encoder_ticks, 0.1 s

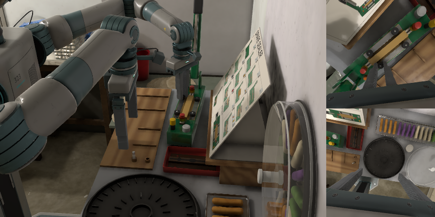R joints 118 47 -89 114 -64 101 -110, 496 -232 292, 0 0 -100, 0 -100 0, 128. L joints 99 50 -101 104 -85 85 -166, 600 298 85, 0 0 -100, -63 -78 0, 20. Torso joints 664. Base. Camera 689 -1047 870, -10 84 -53, 99 10 -3
3385,2581,1030,3348,1318,3194,795,128,3178,2616,903,3230,1077,3015,161,20,664,0,0,2048

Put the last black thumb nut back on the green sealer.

3385,2582,1030,3347,1318,3194,795,128,3178,2614,902,3229,1076,3015,163,10,664,0,0,2048
